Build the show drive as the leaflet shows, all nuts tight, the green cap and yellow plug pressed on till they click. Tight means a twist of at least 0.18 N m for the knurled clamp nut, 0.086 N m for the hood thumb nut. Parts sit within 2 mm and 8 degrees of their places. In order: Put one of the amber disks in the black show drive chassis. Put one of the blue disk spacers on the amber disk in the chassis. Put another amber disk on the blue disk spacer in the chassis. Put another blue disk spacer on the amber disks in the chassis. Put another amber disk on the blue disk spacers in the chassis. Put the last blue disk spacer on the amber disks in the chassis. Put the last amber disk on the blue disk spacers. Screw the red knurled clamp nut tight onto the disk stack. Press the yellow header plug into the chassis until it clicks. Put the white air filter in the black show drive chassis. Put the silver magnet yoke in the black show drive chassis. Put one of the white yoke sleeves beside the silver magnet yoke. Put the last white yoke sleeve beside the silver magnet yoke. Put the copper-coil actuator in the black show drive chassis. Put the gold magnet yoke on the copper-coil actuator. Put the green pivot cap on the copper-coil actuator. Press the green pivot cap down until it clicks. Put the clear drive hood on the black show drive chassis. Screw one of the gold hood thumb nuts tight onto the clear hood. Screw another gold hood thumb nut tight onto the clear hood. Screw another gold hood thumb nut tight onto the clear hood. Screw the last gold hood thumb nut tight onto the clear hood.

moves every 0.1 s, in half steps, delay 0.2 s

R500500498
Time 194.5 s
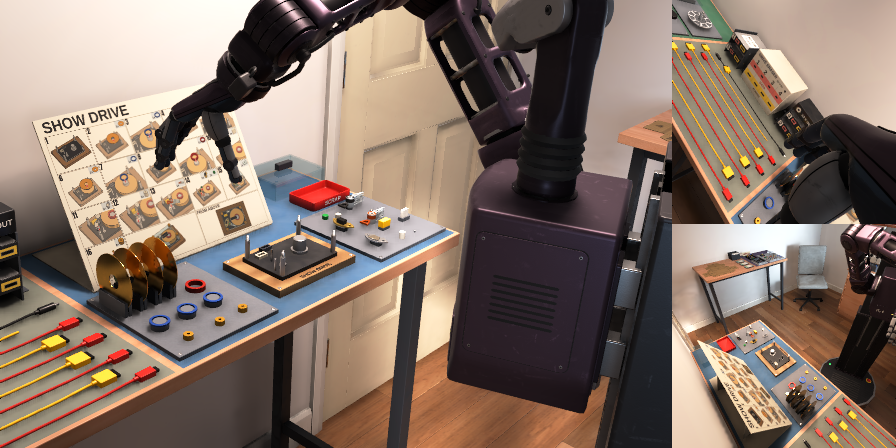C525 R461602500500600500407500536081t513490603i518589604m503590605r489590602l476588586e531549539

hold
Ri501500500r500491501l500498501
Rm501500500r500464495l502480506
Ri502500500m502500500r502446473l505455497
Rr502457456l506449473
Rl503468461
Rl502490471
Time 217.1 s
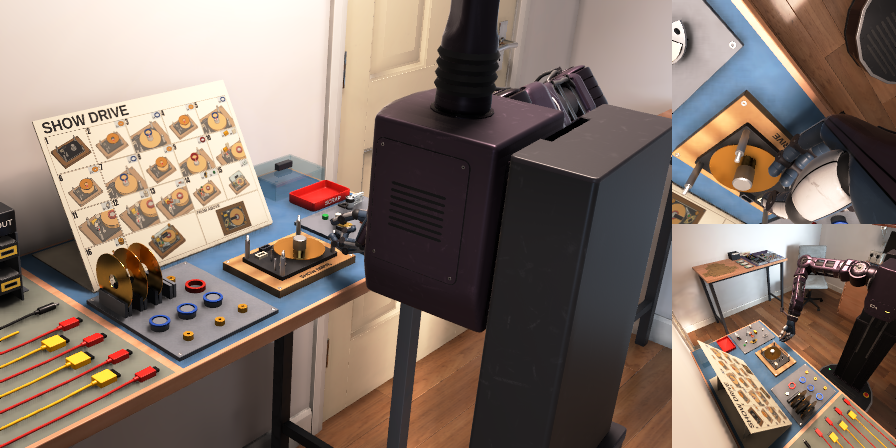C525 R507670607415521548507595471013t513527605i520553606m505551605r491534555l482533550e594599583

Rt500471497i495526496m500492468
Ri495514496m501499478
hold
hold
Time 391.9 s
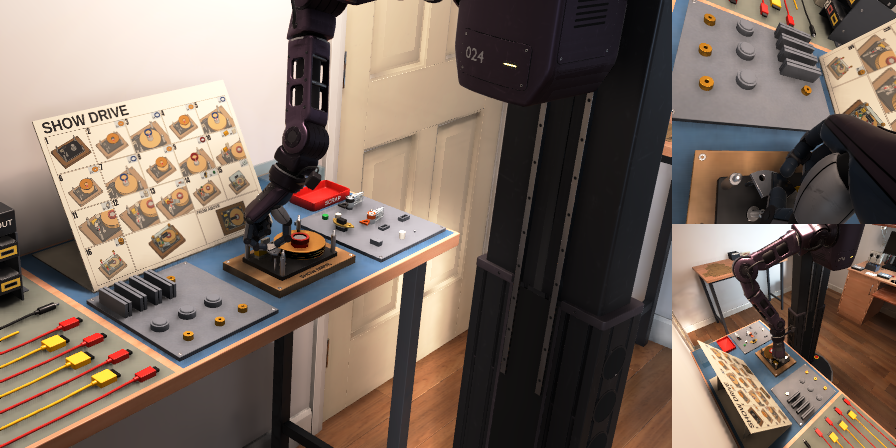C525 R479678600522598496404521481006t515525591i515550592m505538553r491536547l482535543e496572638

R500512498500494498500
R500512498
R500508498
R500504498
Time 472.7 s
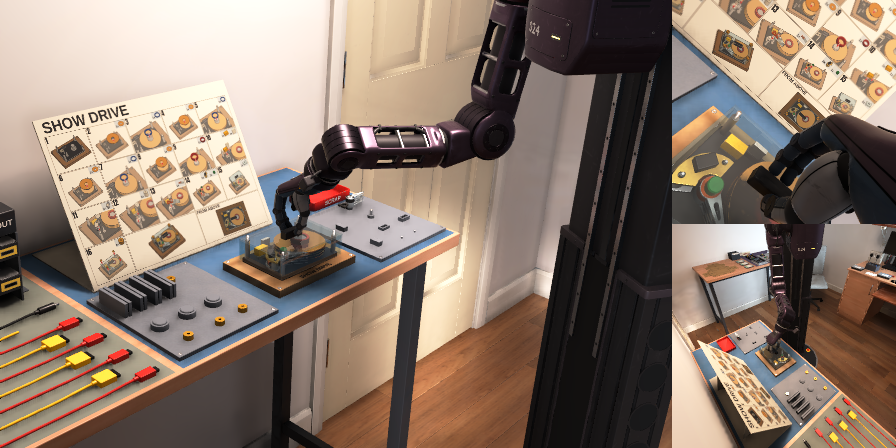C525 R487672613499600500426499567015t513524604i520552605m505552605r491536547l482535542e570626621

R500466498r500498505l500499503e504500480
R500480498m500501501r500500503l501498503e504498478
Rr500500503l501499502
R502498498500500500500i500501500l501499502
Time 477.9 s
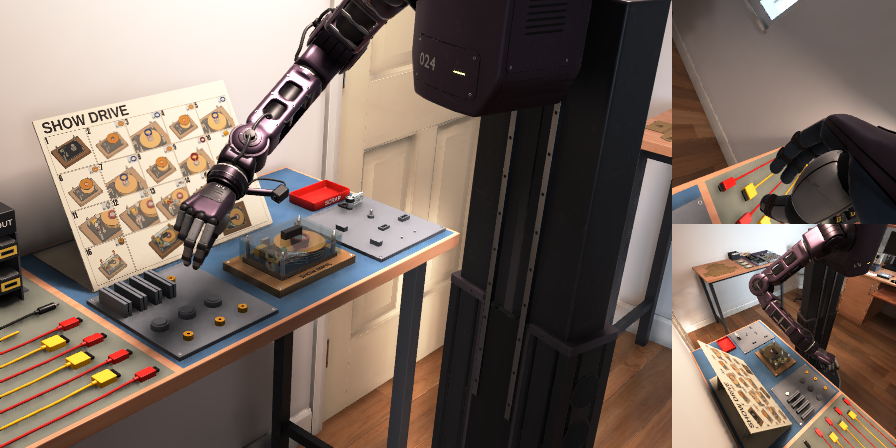C525 R459659550477594475487471405018t513524605i520555605m505555606r492534555l482532550e500585629

R536508560530478478500
R524504544522486486500
R512502524514492492500
R504500508
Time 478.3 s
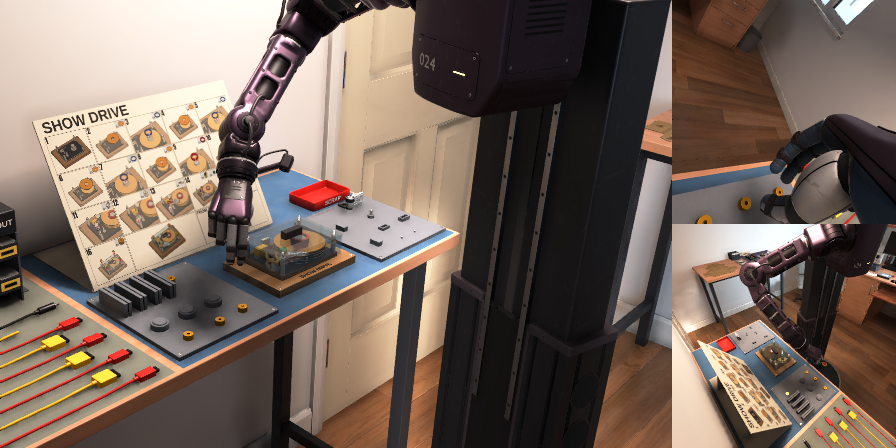C525 R468662564496600494502494400018t513524605i520555605m505555606r492534555l482532550e494576631

hold
hold
R500500498
Rt500499500m500501500
R500508498500492500500t500497500i500502501m500502500
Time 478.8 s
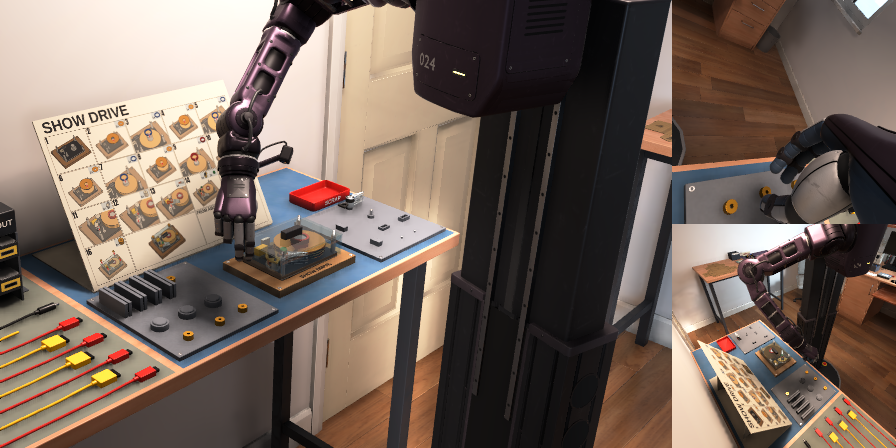C525 R470663568500600500505500400018t513524605i520555605m505555606r492534555l482532550e492573631

R498520496500478500500
R496528494500466500500
R496530494500462500500
R496530494500462500500
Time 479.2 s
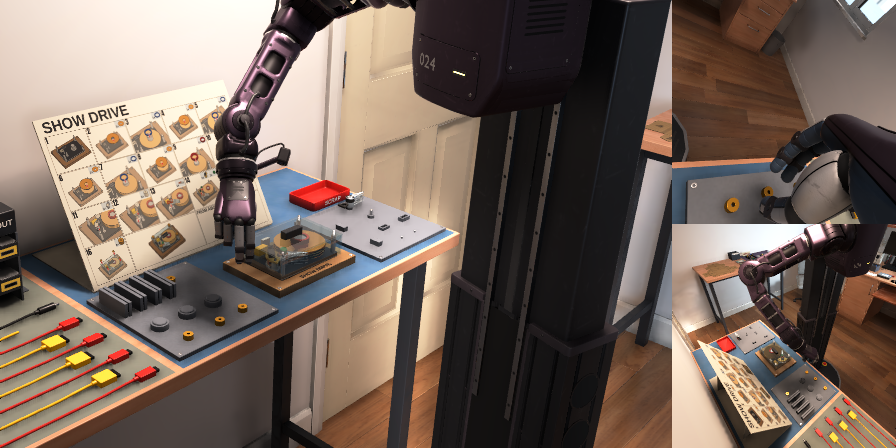C525 R470665568500600500512500401022t512522605i520557606m505556606r492534555l482532550e493576630

R496532494500464500500
R496534496500470500500
R498536496500478500500
R500528496502488500500
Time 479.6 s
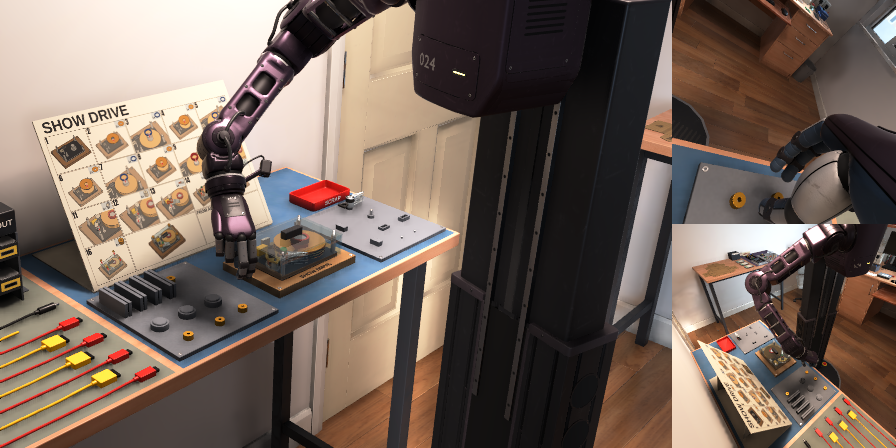C525 R469672567500600499540499408023t512521605i520557606m505557606r492534555l482532550e493588623

hold
hold
R500498498500500500500
hold
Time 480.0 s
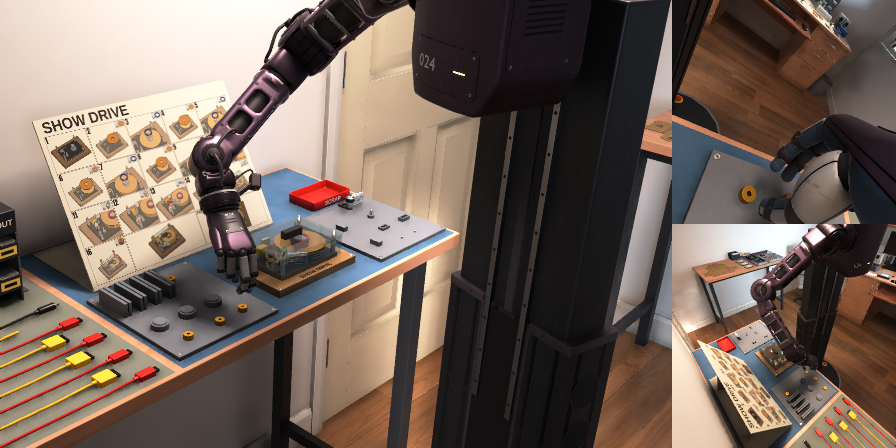C525 R468677567500600500547500412023t512521605i520557606m505557606r492534555l482532550e492591621

R500500498
R502504498
R504522500
R506538502
R508538502
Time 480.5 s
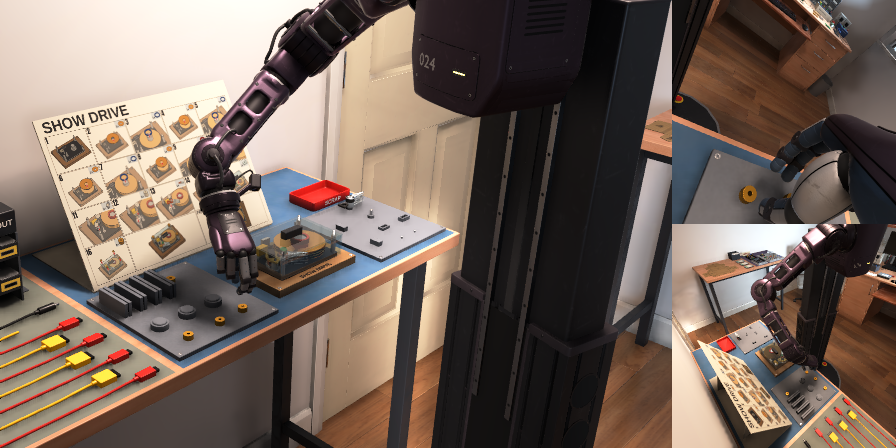C525 R469677567500600500547500412023t512521605i520557606m505557606r492534555l482532550e493592621

R506532500
R502526498
R500522498
R502514498
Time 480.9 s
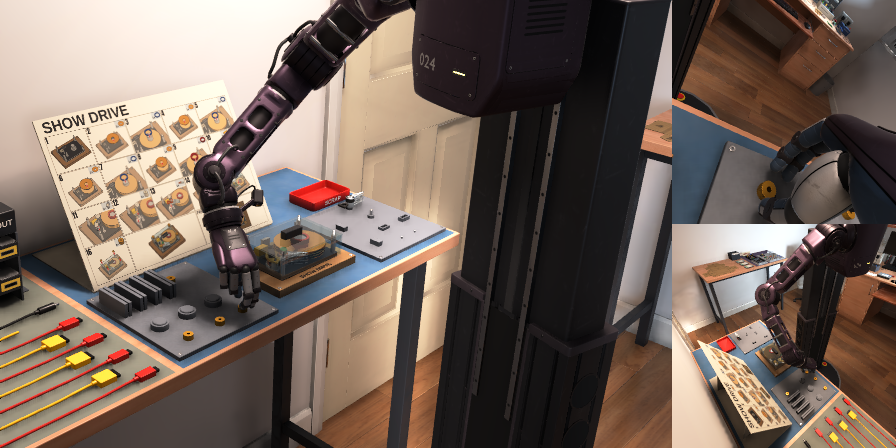C525 R470685567500600500547500412023t512521605i520557606m505557606r492534555l482532550e494597617

hold
hold
Rt500503500i500498500m500498500
Rt500506500i500493500m500494500
Rt500506500
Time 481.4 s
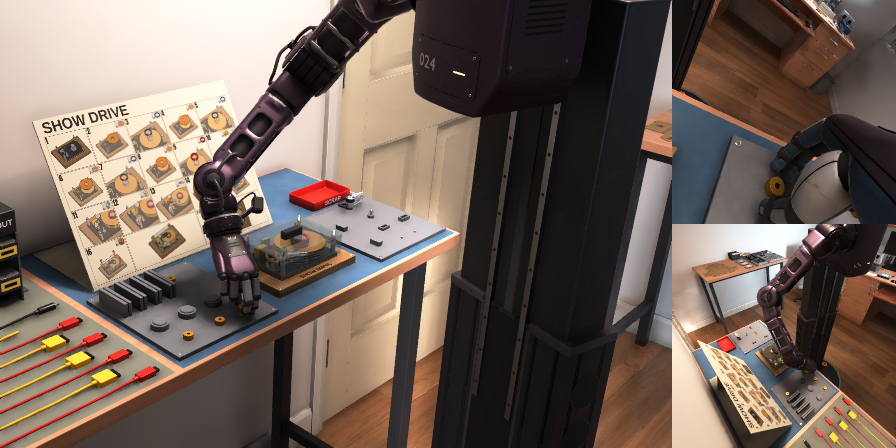C525 R470687567500600500547500412022t512522605i520556606m505556606r492534555l482532550e495599616

R498500498t500506500i500492500m500494500
Rt500505499i500492499m500494499
R500500498t500502499i500496499m500498499
Rt501507498i499497498m500497498
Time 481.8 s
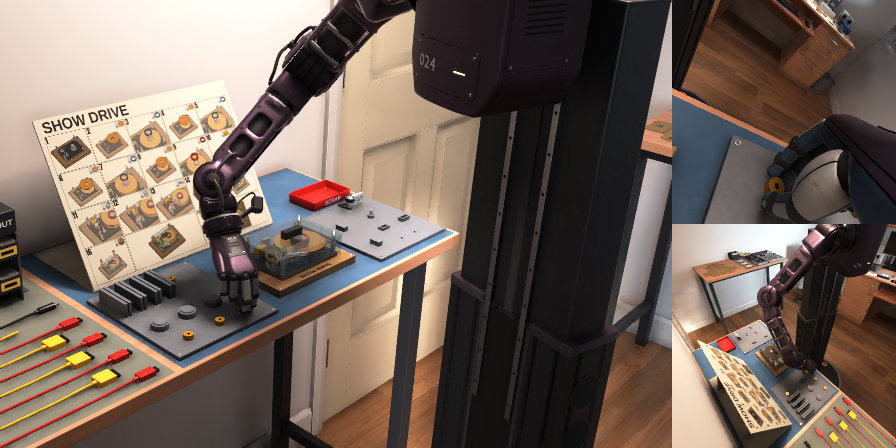C525 R469687567500600500547500412010t512527605i520549606m505550606r492534555l482532550e494599616

Rt501513496i499496498m500496498r500500498l500501498
Rt502515496i498494498m500495498l501500498
Rr500500497l501500498
Rt501512496m500494497l501500498
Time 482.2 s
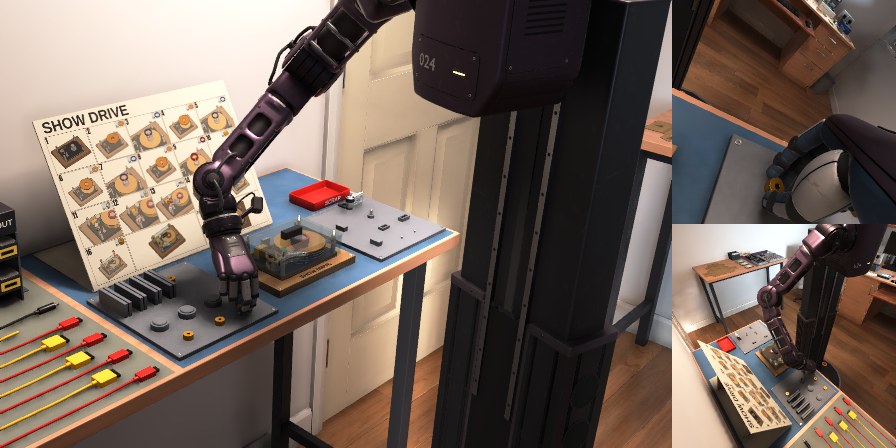C525 R469687567500600500547500412009t513528604i520549606m505550606r492534554l482533548e495599616

Ri499493497r500500498
Rr500500498l500500498
hold
Rr500500498l500500498
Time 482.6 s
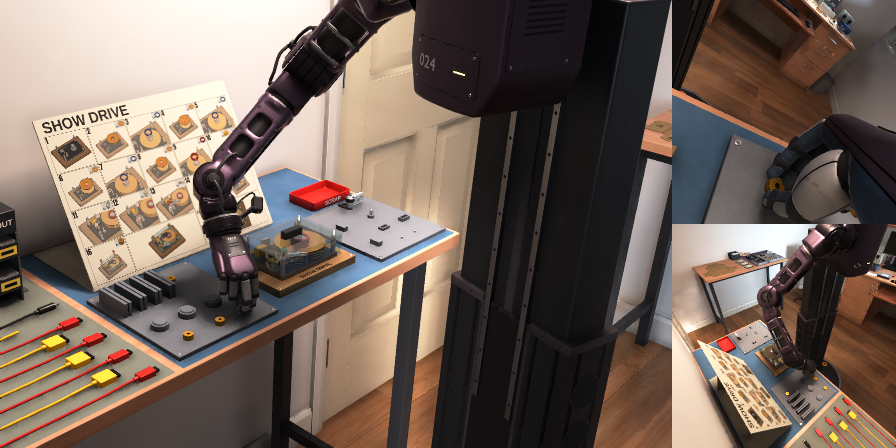C525 R469687567500600500547500412009t512528604i520548605m506550605r492534551l483533546e495599616

hold
Rt502513496r500501498
hold
R500494498
R500482498
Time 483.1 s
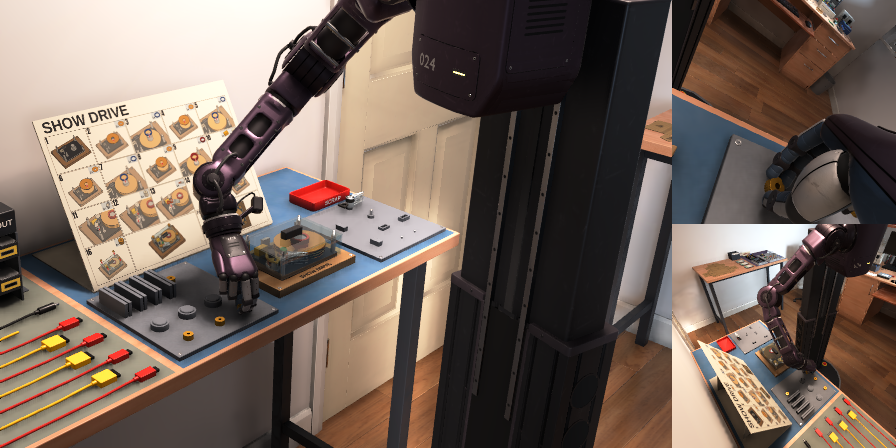C525 R469687567500600500547500412009t513528604i521548605m506550605r492534549l482533544e495599616

R502466500500498500500i498494498r500501499l500501499
R504446502500488500500
R506436506500474500500e486458526
R510452514500450500500
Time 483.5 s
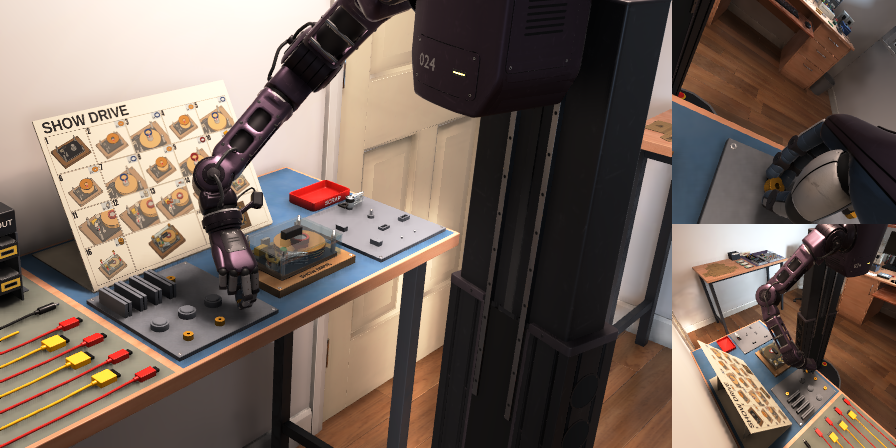C525 R469684567500600500547500412009t513528604i520548605m506550605r492535548l482533544e494596618

R514474524500428500500r499501499l500501500
R516490526500418500500
R516492526500416498500e462490482
R518492526502416498500e452478482
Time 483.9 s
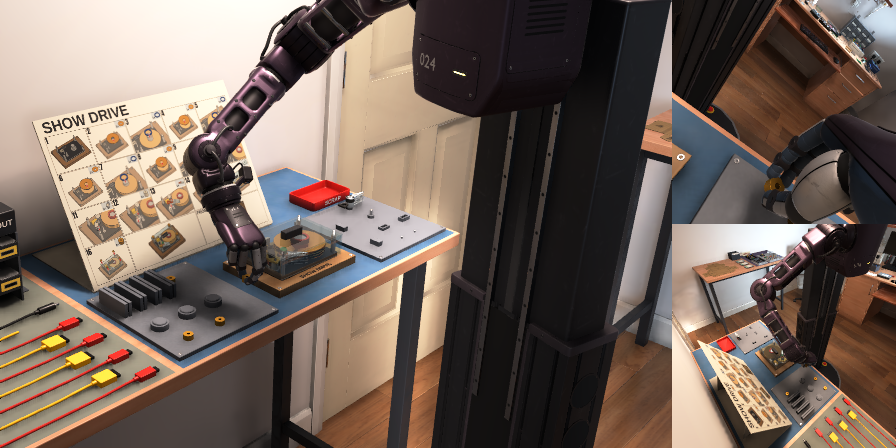C525 R472674571499600499578500437009t513528604i520549605m506550605r491536547l482534543e489590620

R516492528502416500500e446470482
R516492528502416500500e452470482
R518492526500418500500e458474480
R520492526500418498500e464476482
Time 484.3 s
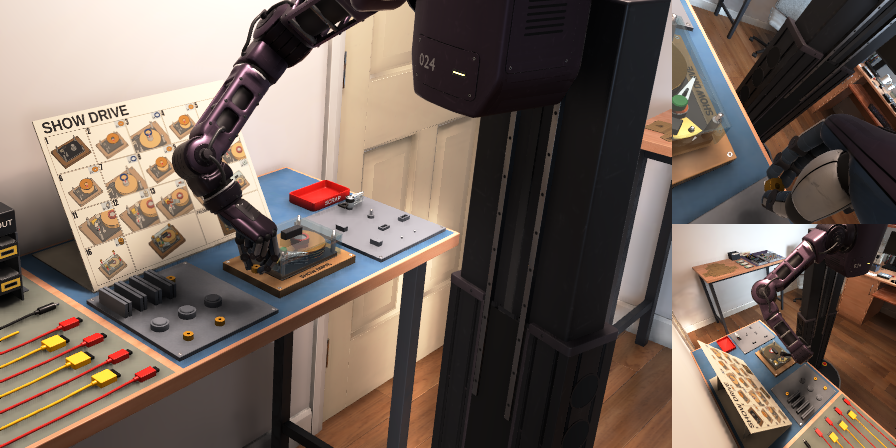C525 R475673576500600500599500484009t513528604i520549605m506550605r491536547l482535543e481586617

R520492528502416498500e466478482
R520492528502416500500e468478482
R518492528502416500500e472480482
R520492528502416500500e474480482
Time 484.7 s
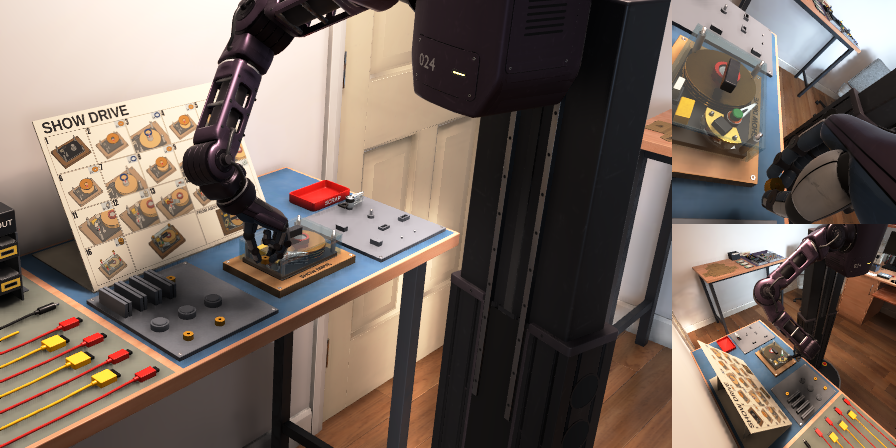C525 R478672582500600500591500541009t513528604i520549605m506550605r491536547l482535543e473582613

R520492528502416500500e474482480
R520492528502416500500e476484480
R518494528502420498500e486494486
R516502522502432498500
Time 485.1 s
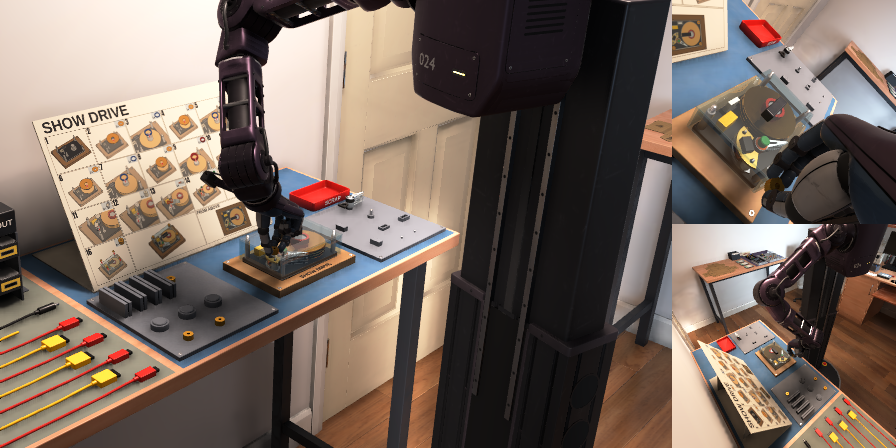C525 R481670588499600500553501585009t513528604i520549605m506550605r491536547l482535543e468577609

R514508516500450500500
R510508508500474500500
hold
hold
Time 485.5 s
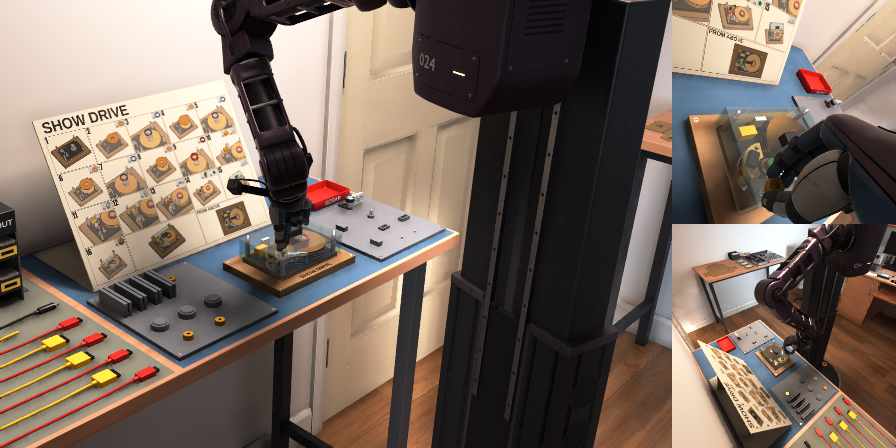C525 R484670593499600500507500600009t513528604i520549605m506550605r491536547l482535543e466578607

R500500498
R500506498500500498500
R500512498
R500514498
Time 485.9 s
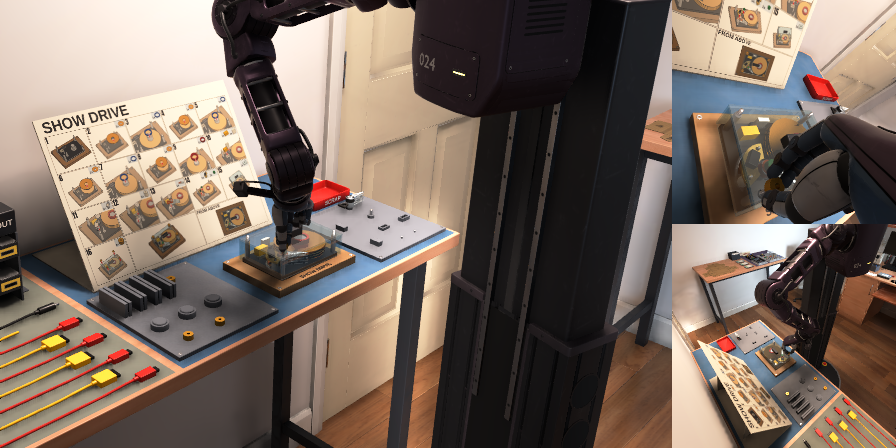C525 R485671593500600500503500600009t513528604i520549605m506550605r491536547l482535543e467578607

R500512498
hold
R502502500
hold
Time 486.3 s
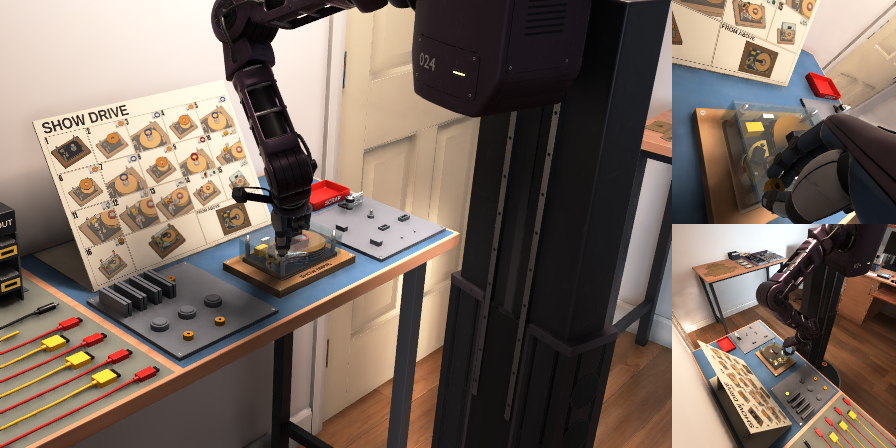C525 R484673593501600500503500600009t513528605i520548605m506550605r491536547l482535543e466580606

hold
R500502500500518500500i499495498m499495498
R500502500500540500500t501512496m499496498
R502500500500576500500i499496499m499496499
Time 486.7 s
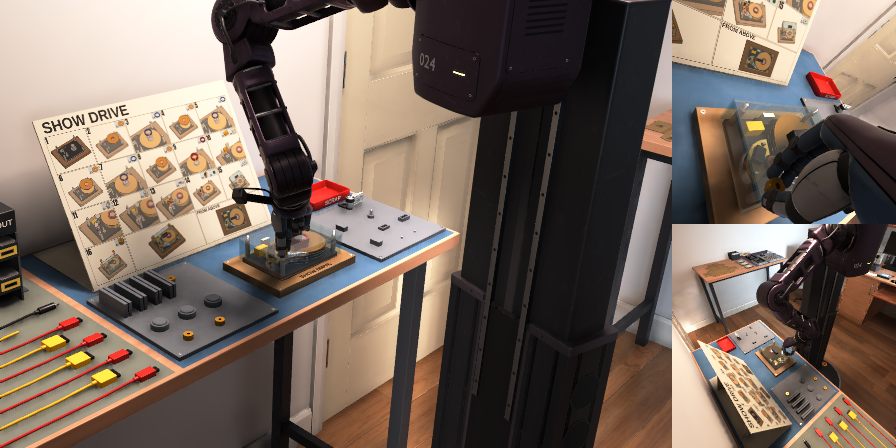C525 R484674593501600500507500600009t513528605i520548605m505550605r491536547l482535543e467580606

R502500500500606498500t501511497
R502502502500626498500
R504502500500630500500
R504500500500628500500
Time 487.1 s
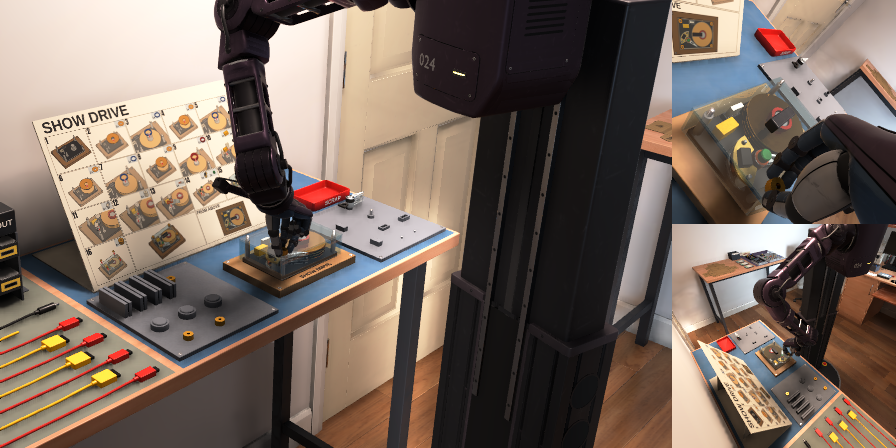C525 R484674593501600499557500582009t512528604i520549606m505550605r491536547l482535543e467577609

R504500498500628500500t502511497i500496499m500497499
R504500498500630500500
R504500498500632500500
R504500498500628500500
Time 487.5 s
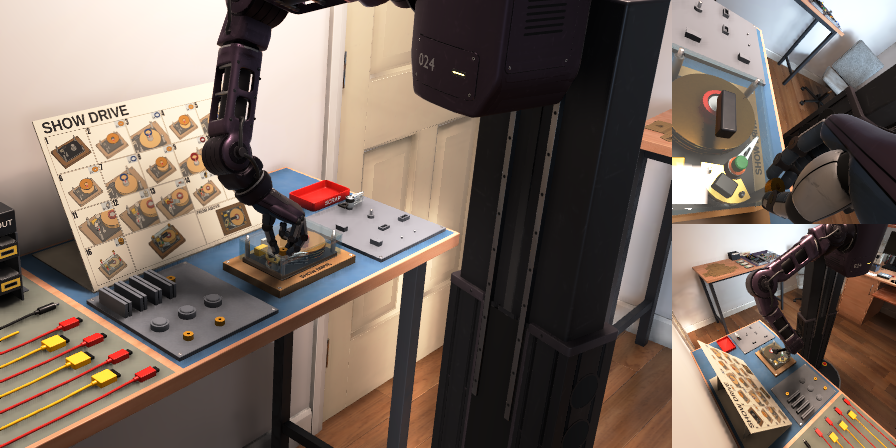C525 R485674593501600499600499507009t512527605i520548606m504549605r491536547l482535543e471572616

R504500496500628500500
R502500496500616500500
R502500496500602502500
R502500496500594502500
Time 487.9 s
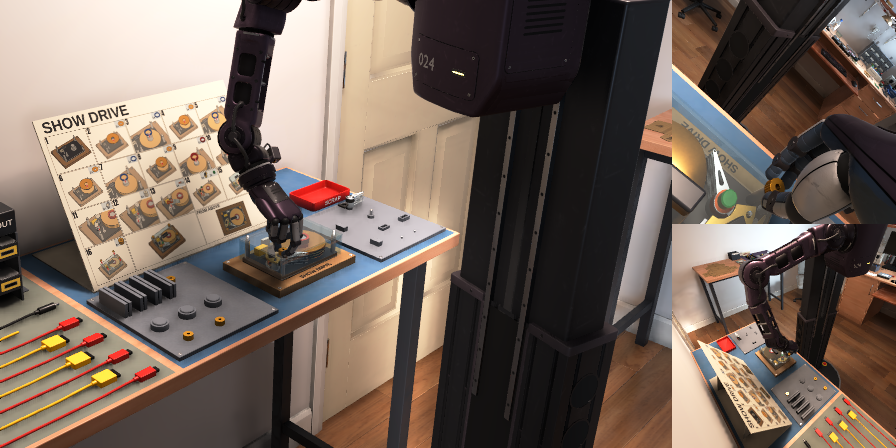C525 R485674593500600499569499428009t512527605i521547606m504549605r491536547l482535543e477567623

R500500496500588500500
R500502496500584500500e528502518
R500502496500582500500
R500500496500586500500e536506520
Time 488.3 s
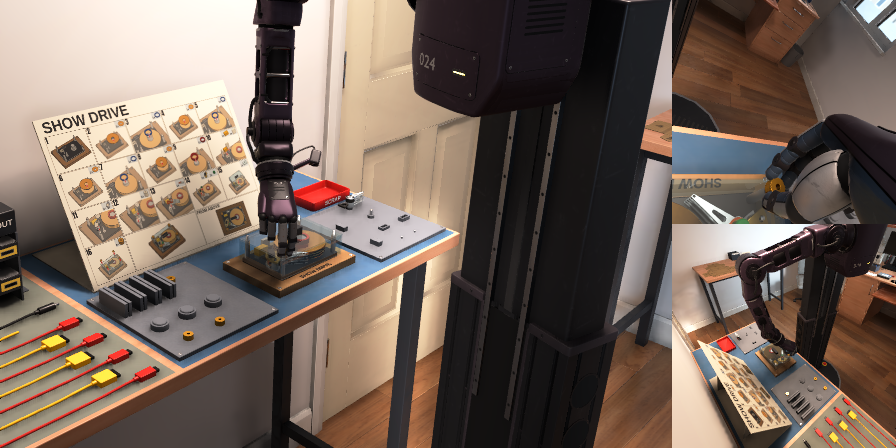C525 R485674593499600499505499400009t512527605i521547606m504549605r491536547l482535543e483565628

R498500496500588502500
R498500496500596502500
R498500494500610502500
R498502496502622500500
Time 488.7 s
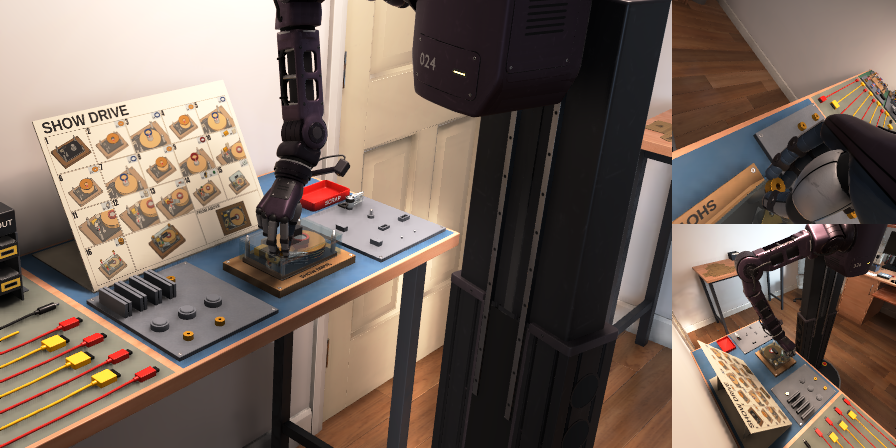C525 R485673593499600499455499411009t512528605i521548606m504550606r491536547l482535543e488566631

R498502498502626500500
R498502498502614500500
R500502500502570500500
hold
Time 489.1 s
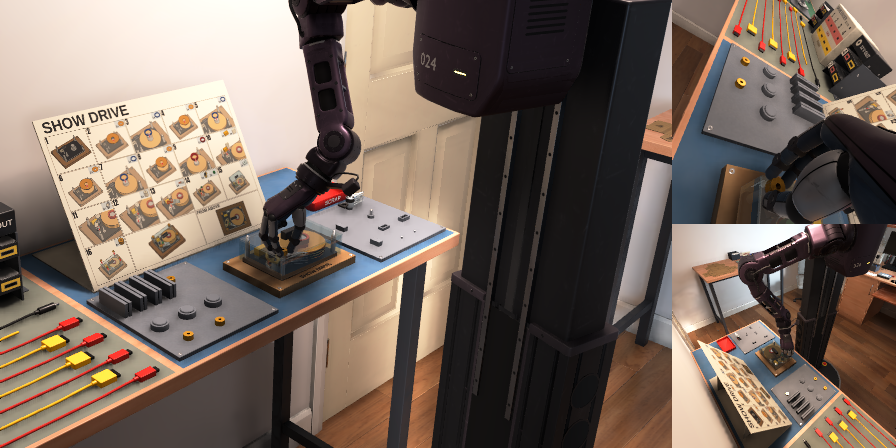C525 R485674593499600500404499473008t512528605i521548606m504550606r491536547l482535543e495571632

hold
R498500498t502509497i498496498
R498500498500496500500t501504499i499498499m500498499
R498500498500482500500t500499500i500501500m500501500
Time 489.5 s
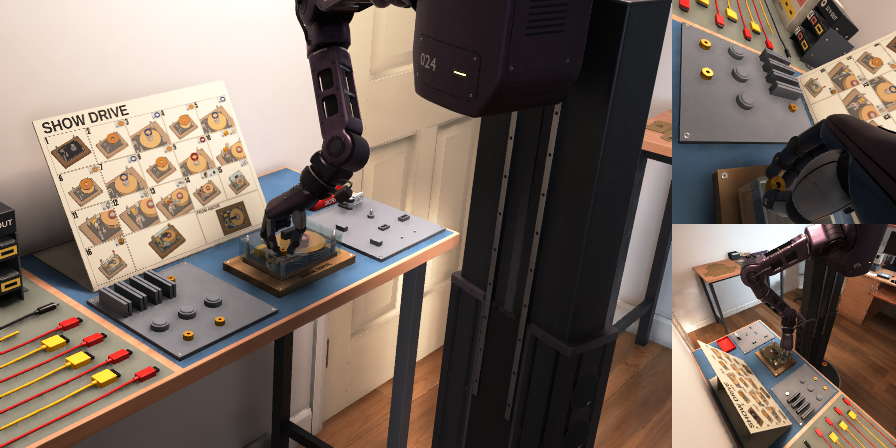C525 R485674593500600501400500493008t512528604i521548606m504550606r491536547l482535543e498575632

R498500498500462500500t500498500i500502500m500503500
R498500498500426500500t500496500i500505500m500505500
R498500498500394502500t500495500i500508500m500505500r500500501l500499502
R498500496500380502500t500495500i500506500r500500503l500499503
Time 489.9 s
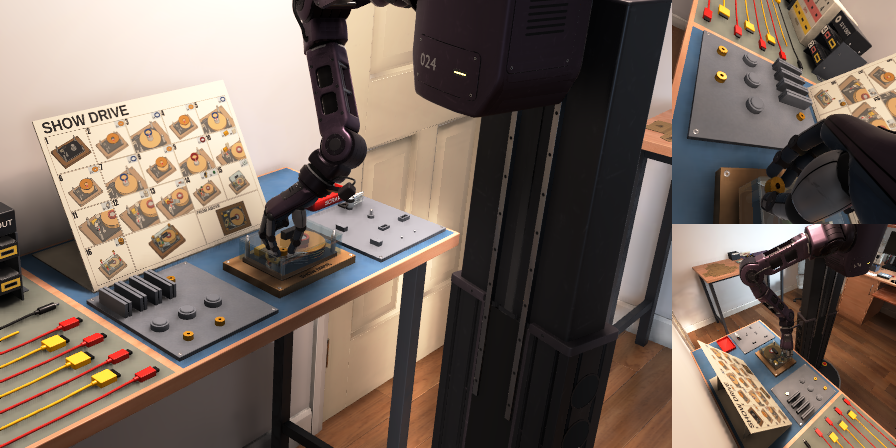C525 R485674593500600500403500475013t512526605i521550606m504552606r491536547l482535543e497574633

R502500496500382500500t500498500i499503500m501501500r500499503
R502500498502390498500t500501500i499500500r501498505l501499505
R502500500502404498500e464486484
R502498500502414500500r500500503
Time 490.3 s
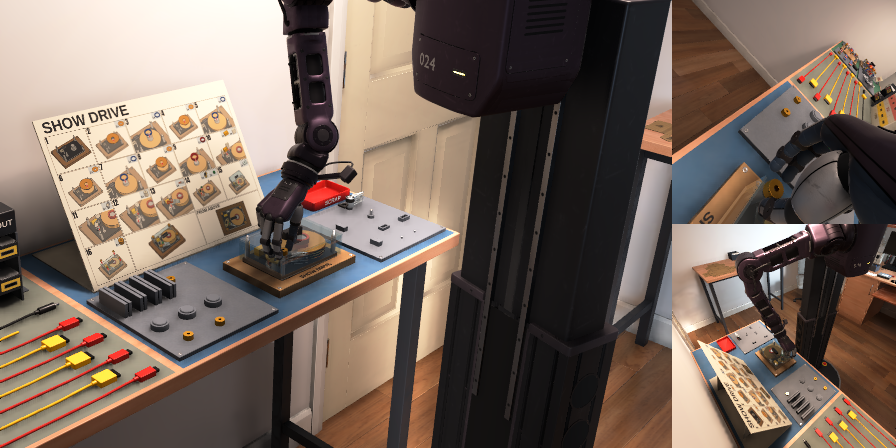C525 R485674593498600499459498409022t512522605i520557606m505556606r491535551l482533547e489566631

R502498498500416500500r500500502e464492480
R504498498502416500500
R500498498502414500500
R502498500502412500500r500500501
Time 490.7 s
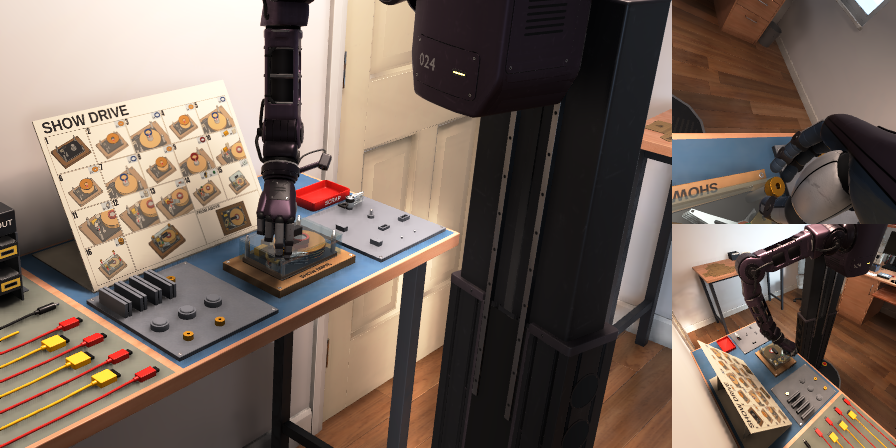C525 R485674593498600499508499400021t512523605i520556606m505556606r492534554l482533550e484565628

R504500498500410498500e474510478
R504500498502404498500
R500500498502392500500
R502500500502378500500
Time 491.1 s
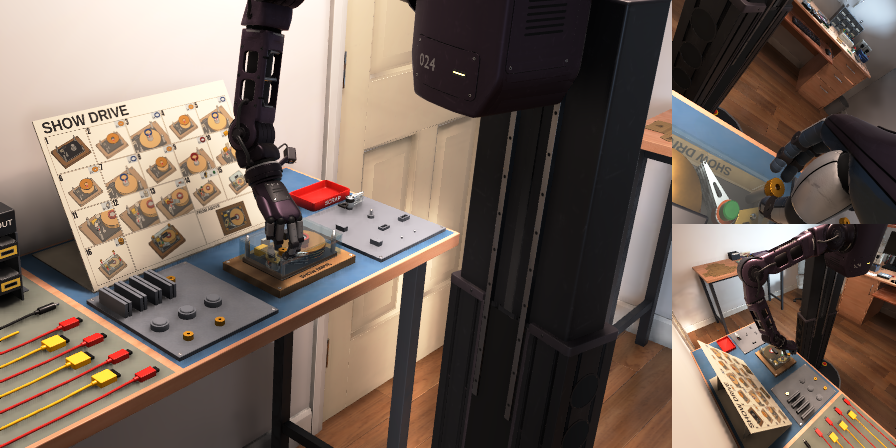C525 R485674593498600498571500429021t512523605i520556606m505556606r492534555l482533550e477566624

R502500500502374498500
R502500498504372500500
R500500496502370500500
R500498496502370500500e472526458
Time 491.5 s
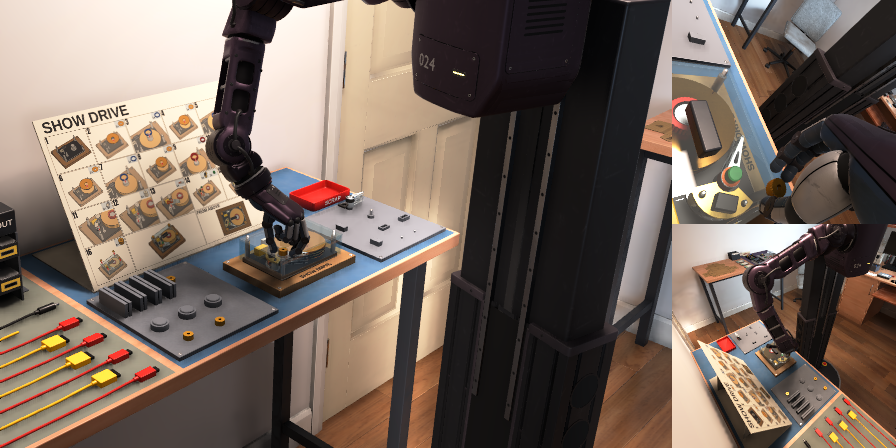C525 R485674594499600499600501506021t512523605i520556606m505556606r492534555l482533550e472571617

R502498496502370498500
R502498496502370498500e478526458
R504500496502370498500
R504500496502380500500
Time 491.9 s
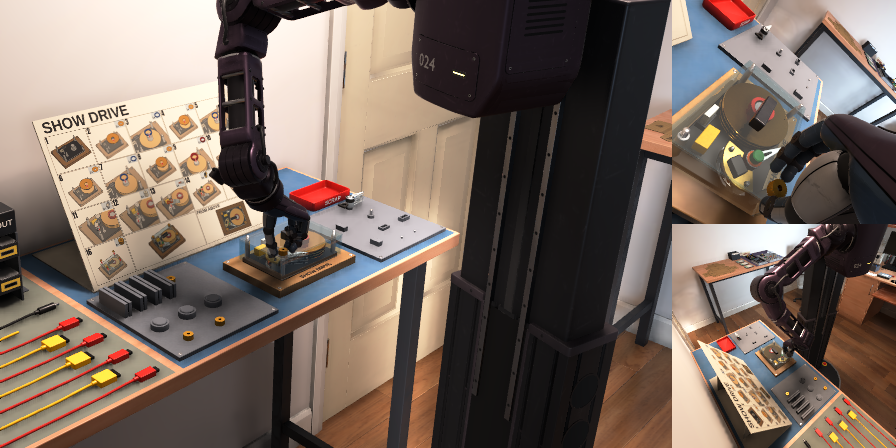C525 R484674594500600499557501582021t512523605i520556606m505556606r492534555l482533550e467576609

R504500496502422500500
R504500496500468500500
hold
hold
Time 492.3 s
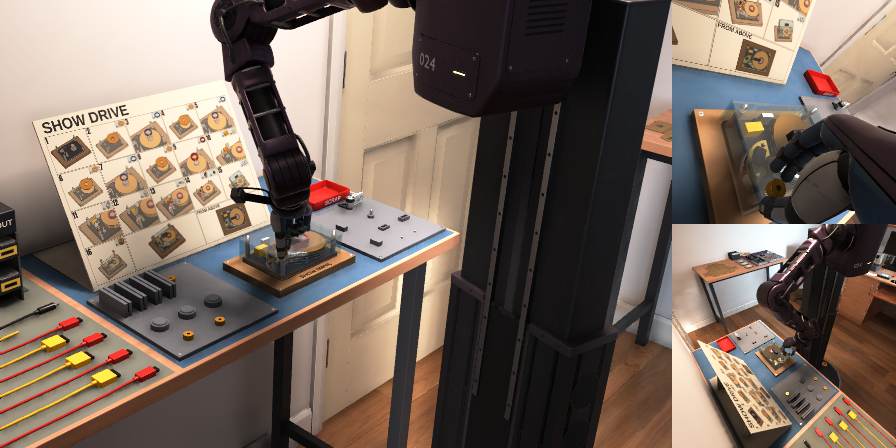C525 R484674593500600500504500600021t512523605i520556606m505556606r492534555l482533550e466579606

hold
R504498498t500506500i500494500m500494500
hold
Rt500506500i500493500m500494500
Rt500500499i500493499m500494499
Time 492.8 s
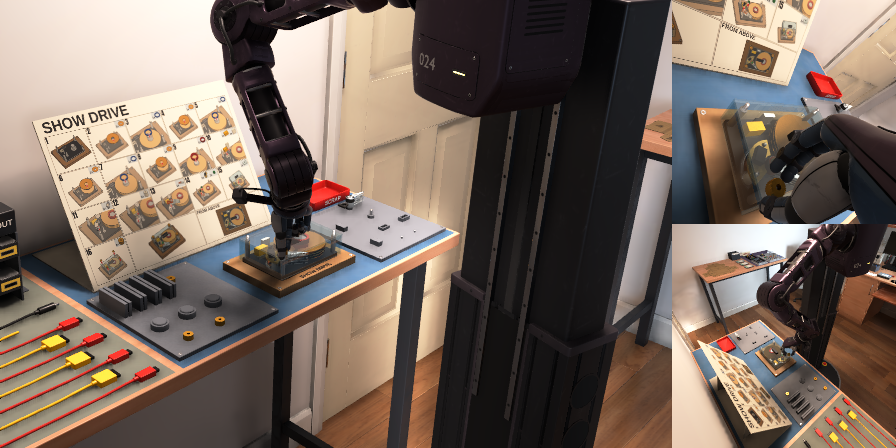C525 R485674593500600500504500600015t512525605i520553606m505553606r492534555l482533550e466580606

Rt500500499i500493499m500498499
R502500500500504500500t500507498i500498499m500497499
R502500498500518500500t501513497i499498499m499497498r500500498l500500498
R502498498500538500500t501512498
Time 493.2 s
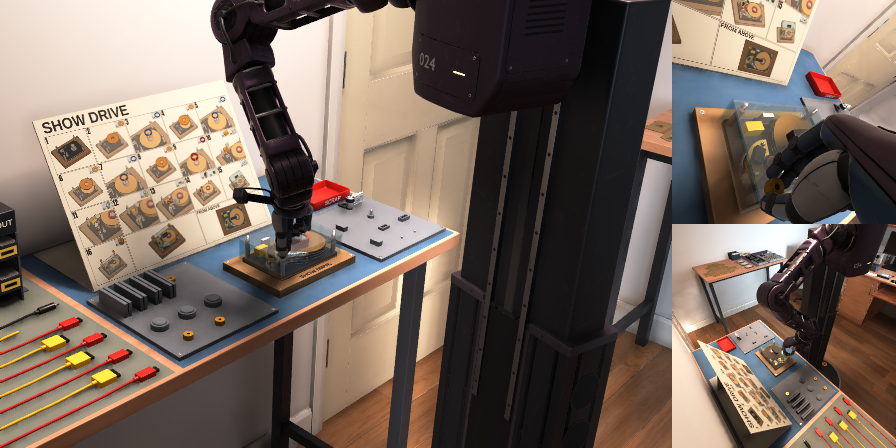C525 R485674593500600500504500600011t512525605i520548606m506549606r492534555l482533550e466580606

R500498500502574500500t501508498m500498499r500500498e498482510
R502500500500606500500r500500498l500500498
R502500500500624500500t501509498r500500498
R502498500500628500500t502510498i499496499m500497499r500500498l501501498
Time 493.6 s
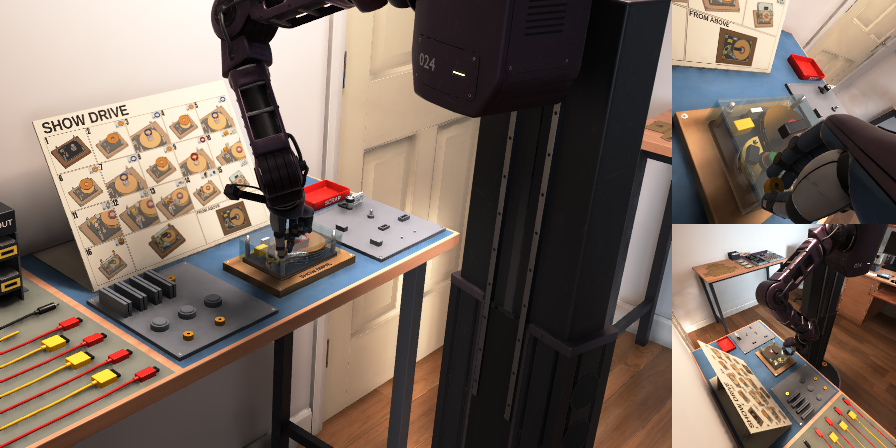C525 R485674593500600500539500592010t512527605i520549606m505549605r492534553l482533548e466577608

R502498500500628500500t502510497r500500498
R504498498500630500500r500500498l500501498
R504498498500630500500
R502498498500628500500r500501498
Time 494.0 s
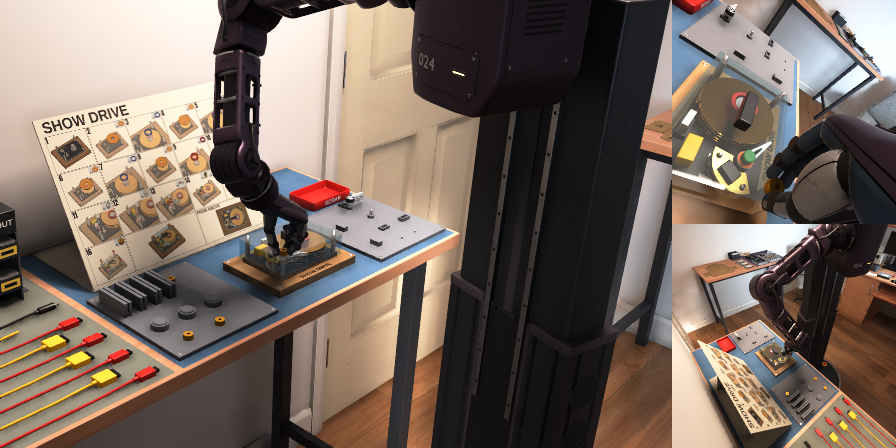C525 R485674593500600500596500529009t512527605i520548606m506549606r492534551l483534546e470572615

R502498498500626502500
R502498496500626502500
R502498498500616502500
R500498498498602500500
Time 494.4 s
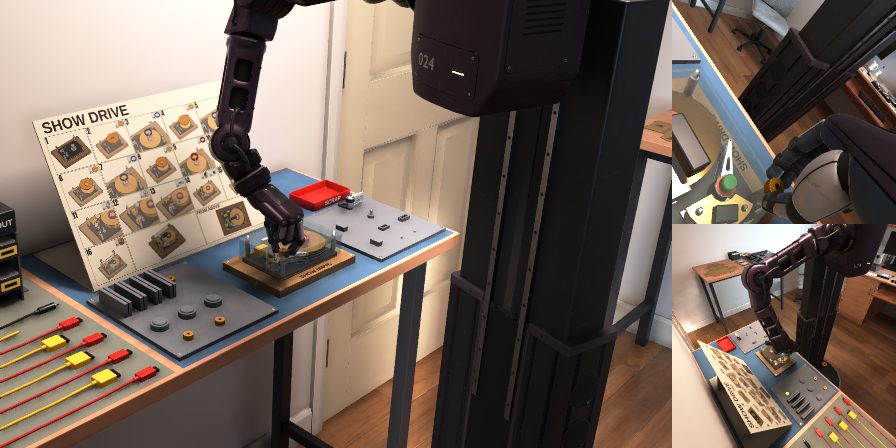C525 R485674593500600500583500444010t512526605i520548606m505549606r492535549l482534544e476567623

R500498498500594500500
R500498496500586502500
R502500496500584502500e526498518
R500500496500582500500e532502520
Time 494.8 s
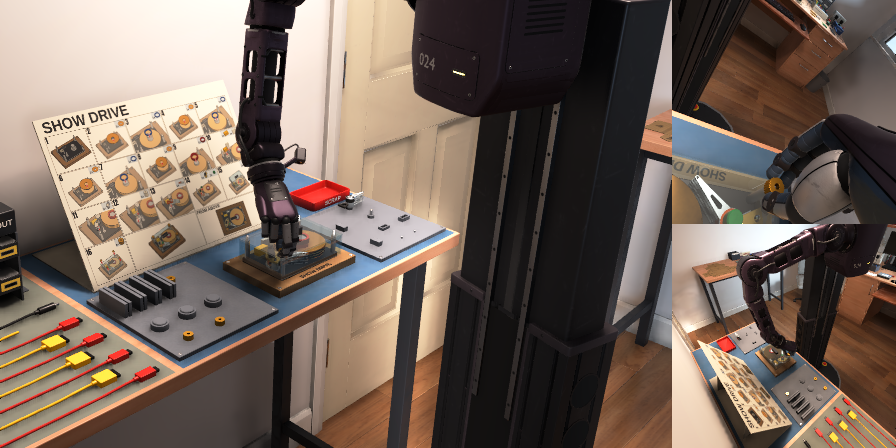C525 R485674593501600500526500403010t512527605i520548606m505549606r492535549l482534544e481565627

R500498496500586500500
R500498496500588502500e534508518
R500498496500594502500t504510497i499496498r499501499
R500498496500608502500
